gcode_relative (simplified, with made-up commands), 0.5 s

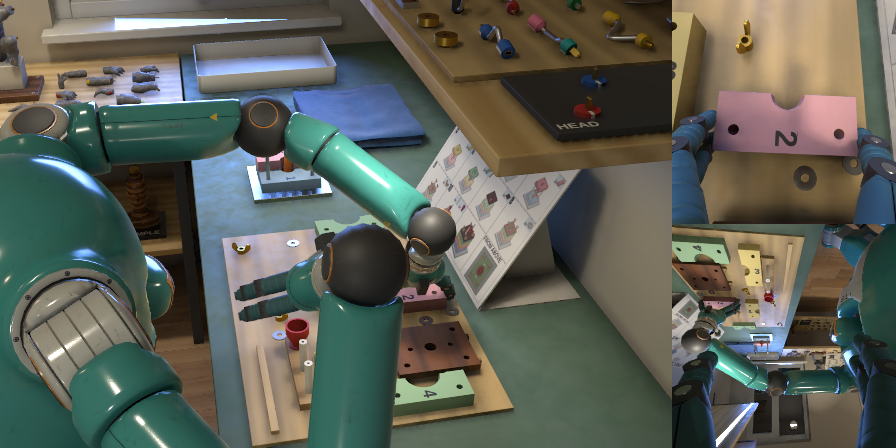R 302 -243 332, 8 76 -64, -100 10 -1, 126, tips 0 -75 146, 12 74 147, -12 74 147. L 601 61 28, 11 47 -87, 97 -24 -1, 126, tips 0 76 144, 12 -69 146, -12 -70 146. Base. Camera 27 -945 877, 34 78 -52, 91 -40 0

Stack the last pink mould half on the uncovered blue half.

T2 G91 G1 X-0.5 Y7.1 Z15.4 A0.0 B0.0 C0.0 S110.0
T2 M100 (thumb) 0.0 -30.6 4.5
T2 M100 (index) 0.0 22.0 -0.7
T2 M100 (middle) 0.0 23.3 0.9
